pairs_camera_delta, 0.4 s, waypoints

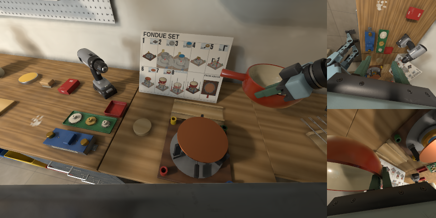R 326 -53 425, -33 21 92, -74 56 -38, 7. L -506 -92 285, 42 41 81, 23 -91 34, 58. Base. Camera 495, 0 -63 -77

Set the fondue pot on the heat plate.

R: position x=-36 y=+20 z=-51 rotation rx=+2.3 ry=-15.1 rz=-20.3 grip=-7 | L: position x=-1 y=+1 z=+0 | base forward=+0 left=+0 turn_left=+0.0
